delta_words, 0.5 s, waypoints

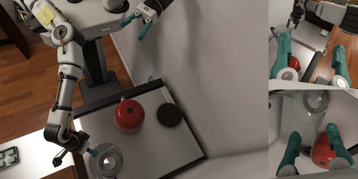R -145 722 82, 33 93 -17, -83 37 41, 45. L 13 427 435, -67 29 -68, -69 9 72, 72. Camera 958, 4 90 44, 100 -5 0

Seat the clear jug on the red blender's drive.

R right 8 down 62 near 3 tipaway 0 L right 0 tipaway 0
